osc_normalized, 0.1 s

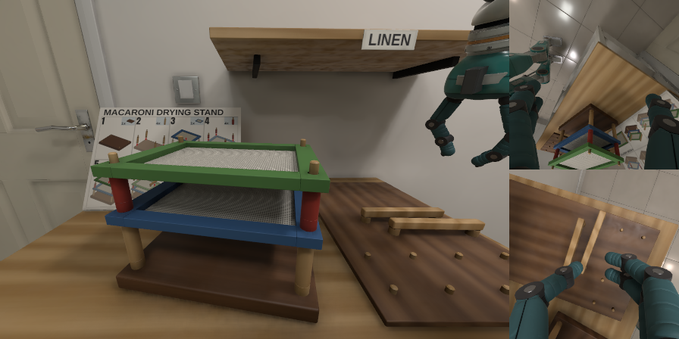R 324 -488 194, 5 -26 -96, -100 5 -6, 27, tips 0 -23 146, 12 22 146, -12 21 146. L 455 323 255, 2 -24 -97, 99 10 -1, 126, tips 0 76 146, 12 -74 147, -12 -75 146. Base. Head -25 18. Camera 193 -39 259, 86 -40 -30, -42 -91 0

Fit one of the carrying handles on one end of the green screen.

[-0.015, -0.041, -0.049, -0.019, -0.023, -0.085, 0.57, 0.000, 0.000, 0.000, 0.000, 0.000, 0.000, 0.000, 0.000, 0.000, 0.000, 0.000, 0.000, 0.000, 0.000, 0.000, -0.99, 0.000, 0.000, 0.000, 0.000, 0.000, 0.000, 0.000, 0.000, 0.000, 0.000, 0.000, 0.000, 0.000, 0.000]
